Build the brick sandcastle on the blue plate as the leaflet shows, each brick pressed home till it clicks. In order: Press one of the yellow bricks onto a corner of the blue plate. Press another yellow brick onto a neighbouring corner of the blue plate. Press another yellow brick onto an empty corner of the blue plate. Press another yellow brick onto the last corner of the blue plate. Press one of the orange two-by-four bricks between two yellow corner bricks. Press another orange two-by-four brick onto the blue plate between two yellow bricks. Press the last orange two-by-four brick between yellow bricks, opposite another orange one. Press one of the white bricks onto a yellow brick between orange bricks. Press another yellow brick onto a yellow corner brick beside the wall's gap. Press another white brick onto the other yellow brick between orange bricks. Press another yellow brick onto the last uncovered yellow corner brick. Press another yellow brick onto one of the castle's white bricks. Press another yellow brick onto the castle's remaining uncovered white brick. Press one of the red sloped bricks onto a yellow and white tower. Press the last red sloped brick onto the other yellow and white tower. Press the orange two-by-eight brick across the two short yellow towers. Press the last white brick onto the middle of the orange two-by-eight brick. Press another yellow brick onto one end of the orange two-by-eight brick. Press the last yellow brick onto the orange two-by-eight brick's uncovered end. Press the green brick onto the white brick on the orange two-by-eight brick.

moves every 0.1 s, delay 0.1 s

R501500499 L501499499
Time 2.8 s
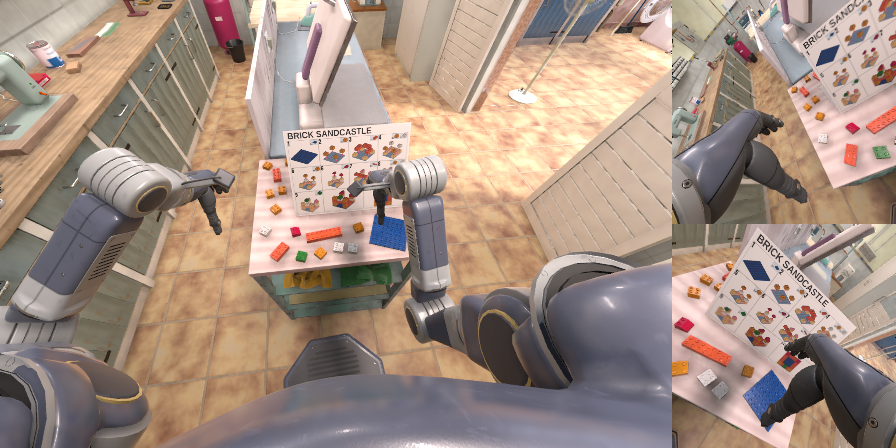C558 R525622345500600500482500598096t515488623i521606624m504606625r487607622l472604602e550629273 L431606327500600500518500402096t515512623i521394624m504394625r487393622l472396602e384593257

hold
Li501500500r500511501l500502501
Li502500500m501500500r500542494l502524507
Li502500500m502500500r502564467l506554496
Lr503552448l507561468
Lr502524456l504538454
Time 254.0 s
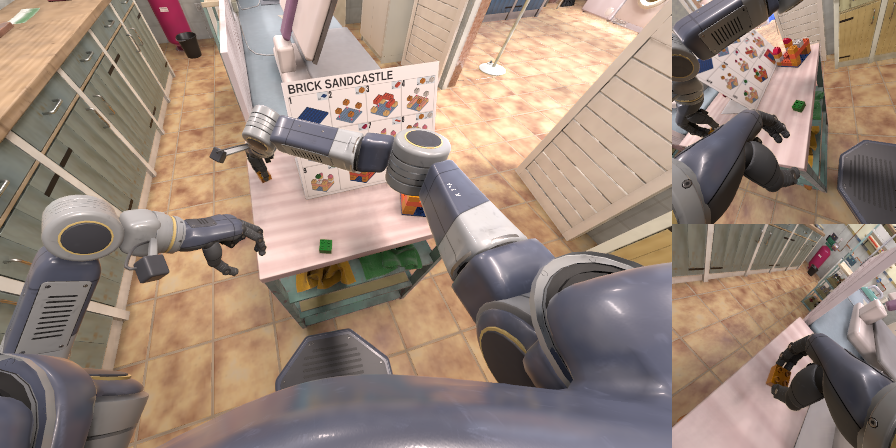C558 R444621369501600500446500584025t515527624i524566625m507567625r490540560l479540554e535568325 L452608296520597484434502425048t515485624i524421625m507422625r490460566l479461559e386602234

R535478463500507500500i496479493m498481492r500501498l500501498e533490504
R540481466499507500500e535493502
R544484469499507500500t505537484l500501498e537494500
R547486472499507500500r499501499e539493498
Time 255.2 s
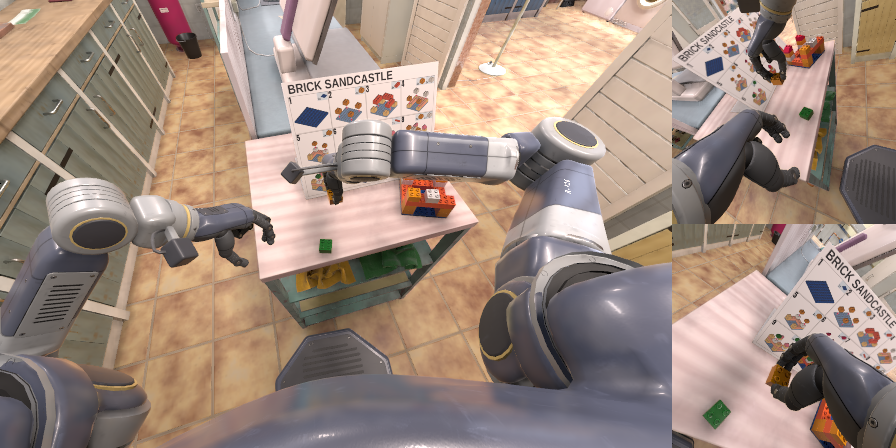C558 R500603336500600500475500597025t516526624i523567626m507567625r490543556l478542551e585561319 L460603301516598487446498416048t515485624i524421625m507422625r490460566l479461559e382594249

R554496490500506500500t502535485e547502460 L547503520503482506500
R554496491500506499500i498480493 L546508519503482506500
R554497491499507499500 L543516517503482506500
R554499494499507500500 L538524515504483506500
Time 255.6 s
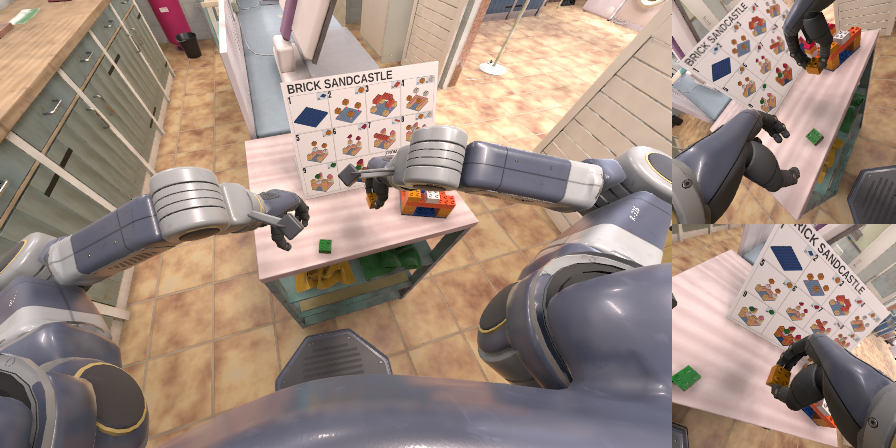C558 R524601331500600500484500599025t515526624i523566626m507567625r490543556l478542551e606562301 L479603310509599493470496405048t515485624i524421625m507422625r490460566l479461559e393581283

R554500498500507500500e533510436 L527528510504485506500
R554501500500507499500e524508437 L516528505503488505500
R553502504500507499500e516510441 L507521502502492502500
R551504510500507500500t504534486i498481493e509511449 L501514500501496501500
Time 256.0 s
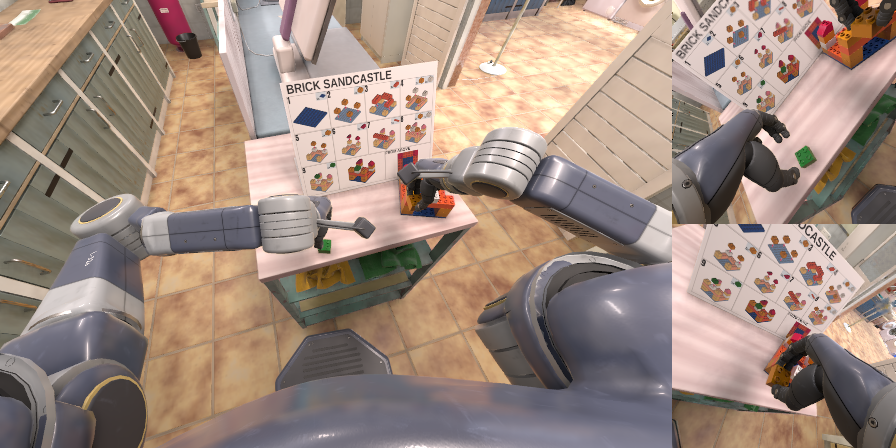C558 R547601331500600500495500600025t515526624i524566626m507567625r490543556l478542551e619567274 L491614316501600499492499400048t515485624i524421625m507422625r490460566l479461559e412581297

R548507517500507499500e504511465 L499507499
R543509523500507499500e500509483
R530512526500505500500e499505498
R517513523501504500500
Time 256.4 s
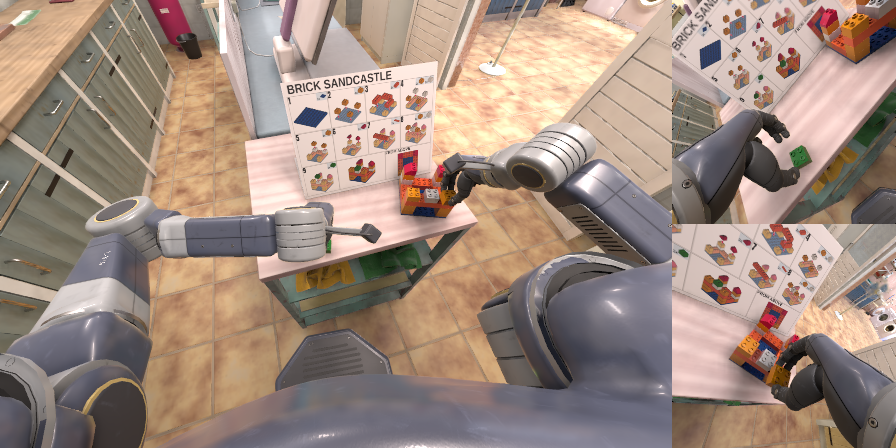C558 R568604338500600499505501600025t515526624i525566625m507567625r490543556l478542551e622572259 L492618316500600500495500400048t515485624i524421625m507422625r490460566l479461559e414582298

R507513513
R501510503
R499505499
hold
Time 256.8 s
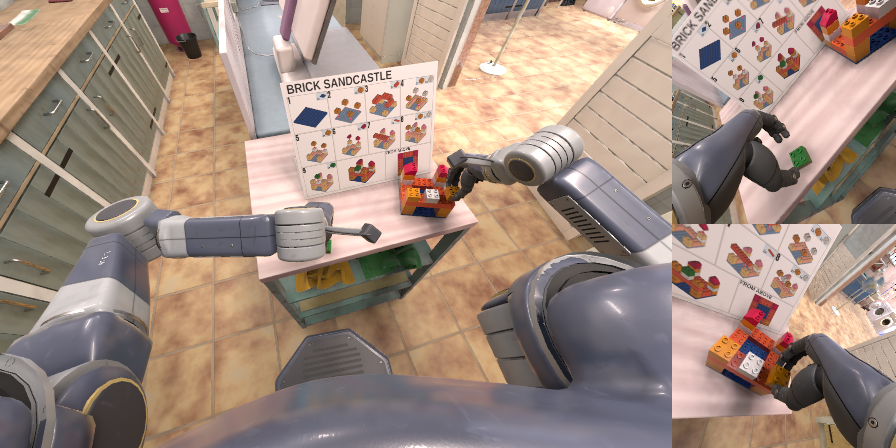C558 R573610345500600500509500600025t515526624i525566625m507567625r490543556l478542551e621574259 L491618316500600500495500400048t515485624i524421625m507422625r490460566l479461559e414582297

hold
hold
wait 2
R498499498 L498499498
hold
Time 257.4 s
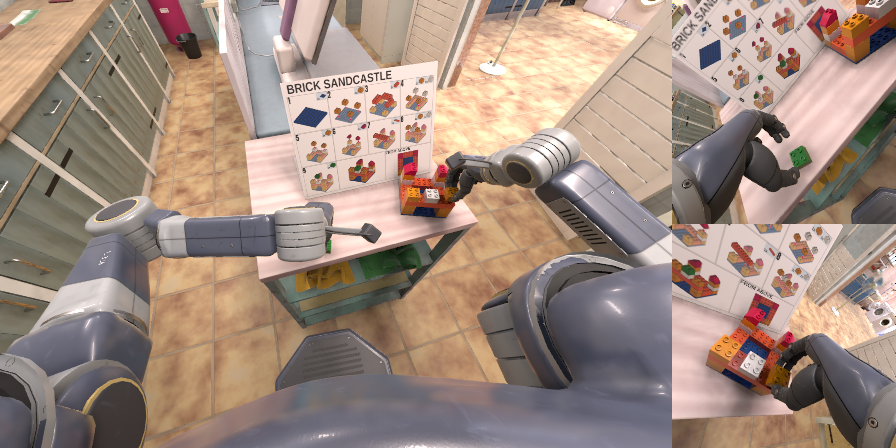C558 R573610345500600500509500600025t515526624i525566625m507567625r490543556l478542551e621575259 L491618316500600500495500400048t515485624i524421625m507422625r490460566l479461559e414582297

L498500499
hold
hold
R499501499500501500500t505534486i497482494m498483493 L500509499
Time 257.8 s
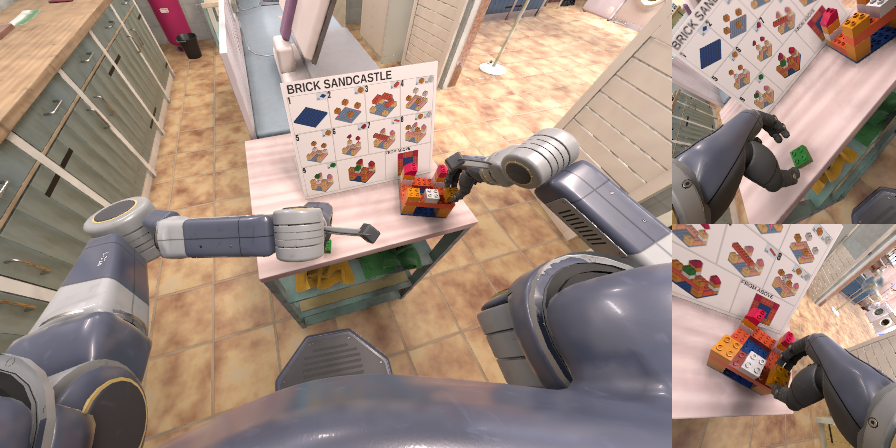C558 R573610345500600500509500600025t515526624i525566625m507567625r490543556l478542551e621575259 L491618316500600500495500400048t515485624i524421625m507422625r490460566l479461559e413582297

R499504500499503500500 L500519499t500497500i500503500m500502500
R500505501 L499522500t500493500i499503500r500500499e497507495
R500505501 L499520500t500497500i500503500r499500500e497505496
R499502498 L499514499t500491500i500510500m500510500
